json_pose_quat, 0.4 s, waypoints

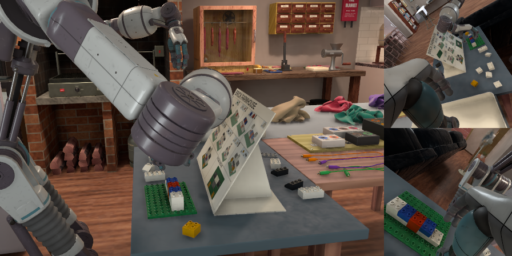R 341 -238 865, -2 -1 -100, -99 16 1, 56, tips 21 20 153, 33 96 155, 9 96 154. L 581 296 1106, 0 1 -100, -1 100 1, 46, tips 21 -25 153, 33 -91 155, 9 -91 154. Base. Camera -4 -1130 1224, 40 88 -26, 91 -42 -2
{"right": {"position": [0.341, -0.238, 0.865], "rotation": [0.011, 0.650, -0.760, 0.000], "gripper": 0.056, "thumb": [0.021, 0.020, 0.153], "index": [0.033, 0.096, 0.155], "middle": [0.009, 0.096, 0.154]}, "left": {"position": [0.581, 0.296, 1.106], "rotation": [0.000, -0.006, 1.000, 0.003], "gripper": 0.046, "thumb": [0.021, -0.025, 0.153], "index": [0.033, -0.091, 0.155], "middle": [0.009, -0.091, 0.154]}, "base": [0.000, 0.000, 0.000]}

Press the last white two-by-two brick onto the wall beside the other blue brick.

{"right": {"position": [0.392, -0.099, 0.855], "rotation": [0.002, 0.688, -0.726, -0.003], "index": [0.033, 0.097, 0.155]}, "left": {"position": [0.581, 0.297, 1.107], "rotation": [0.001, -0.006, 1.000, 0.002], "thumb": [0.022, -0.025, 0.153]}}
